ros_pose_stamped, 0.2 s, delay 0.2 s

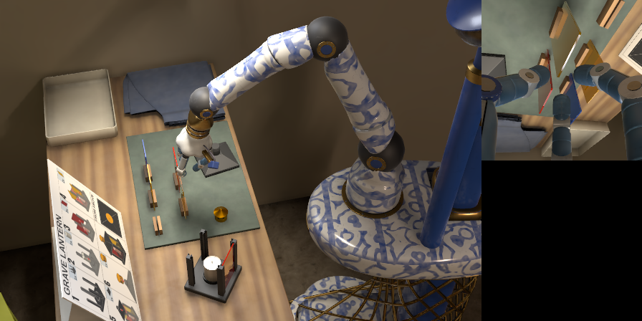R 540 -77 1010, 22 -10 -97, 98 5 22, 26, tips 0 -21 146, 18 11 147, -18 10 147. Base. Camera 426 1212 2384, -1 -69 -73, -100 3 -1
pose: {position: {x: 0.5396, y: -0.0767, z: 1.0101}, orientation: {x: 0.687, y: 0.717, z: 0.040, w: 0.115}}
gripper: {position: 0.0259}
thumb: {thumb_x: 0.0000, thumb_y: -0.0210, thumb_z: 0.1463}
index: {index_x: 0.0183, index_y: 0.0107, index_z: 0.1467}
middle: {middle_x: -0.0179, middle_y: 0.0103, middle_z: 0.1467}
base: {forward: 0.0000, left: 0.0000, turn_left: 0.000}

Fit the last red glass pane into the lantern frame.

pose: {position: {x: 0.5752, y: -0.1598, z: 1.0002}, orientation: {x: 0.630, y: 0.760, z: 0.051, w: 0.154}}
gripper: {position: 0.0261}
thumb: {thumb_x: 0.0000, thumb_y: -0.0211, thumb_z: 0.1463}
index: {index_x: 0.0184, index_y: 0.0109, index_z: 0.1465}
middle: {middle_x: -0.0179, middle_y: 0.0102, middle_z: 0.1467}
base: {forward: 0.0002, left: -0.0002, turn_left: 0.000}
